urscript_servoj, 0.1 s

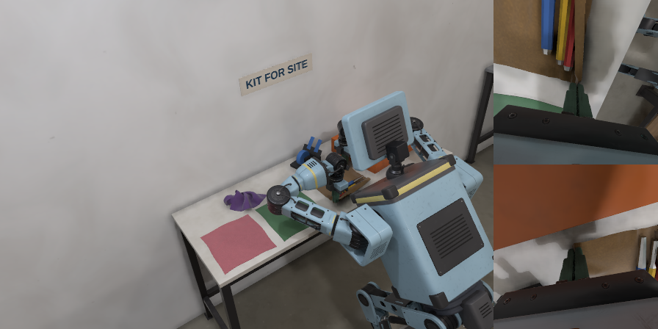R joints 141 24 -92 83 -78 95 -32, 584 -109 27, -1 0 -100, -100 -4 1, 2. L joints 140 36 -81 128 -73 97 5, 388 119 33, 1 0 -100, -100 -2 -1, 1. Torso joints 216. Base. Camera -668 1016 1213, 75 -34 -56, -49 -86 -13
servoj([2.4661, 0.4156, -1.5973, 1.4573, -1.3660, 1.6604, -0.5650]) # right
rq_move(251) # right
servoj([2.4514, 0.6280, -1.4119, 2.2325, -1.2695, 1.6903, 0.0870]) # left
rq_move(252) # left
set_torso([0.216])
set_base([0.000, 0.000, 0.0000])

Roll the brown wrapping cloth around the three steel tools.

rq_move(254) # right
servoj([2.4652, 0.6153, -1.4045, 2.1843, -1.2517, 1.7190, 0.0575]) # left
rq_move(255) # left
